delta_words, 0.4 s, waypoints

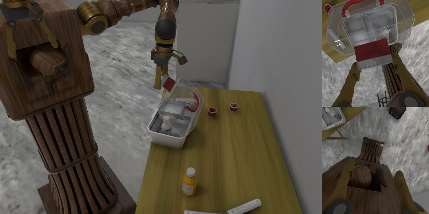R -368 286 650, 0 100 0, -80 -1 -60, 100. L 0 496 816, -8 100 3, -32 0 -95, 79. Camera 758, 0 61 79, 100 1 0

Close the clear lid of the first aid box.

R right 1 tipaway 0 L left 60 down 80 away 20 tipleft 1 close 4
